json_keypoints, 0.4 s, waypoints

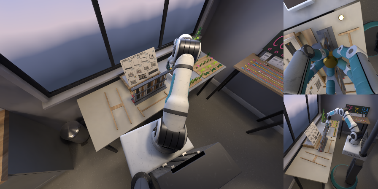R 592 -411 304, 0 0 -100, -44 90 0, 23, tips 0 -20 146, 19 -6 146, 12 16 145, -12 16 146, -20 -6 146. Base. Camera 7 155 1015, 50 -22 -83, -41 -91 0
{"arm": {"points": [592.2, -411.6, 424.1, 602.1, -431.0, 304.1, 582.8, -392.0, 304.1], "thumb": [0.0, -19.6, 145.9], "index": [19.0, -6.0, 145.9], "middle": [11.6, 15.9, 145.5], "ring": [-11.9, 15.9, 145.6], "little": [-20.1, -6.4, 145.7]}, "base": [0.0, 0.0, 0.000]}

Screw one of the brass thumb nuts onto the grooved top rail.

{"arm": {"points": [629.8, -404.9, 429.0, 639.8, -415.5, 309.0, 620.5, -394.2, 308.9], "thumb": [0.0, -12.5, 142.7], "index": [9.0, -5.0, 140.9], "middle": [5.8, 8.2, 140.6], "ring": [-4.9, 8.9, 140.6], "little": [-10.1, -4.4, 140.7]}, "base": [0.2, 0.1, 0.000]}
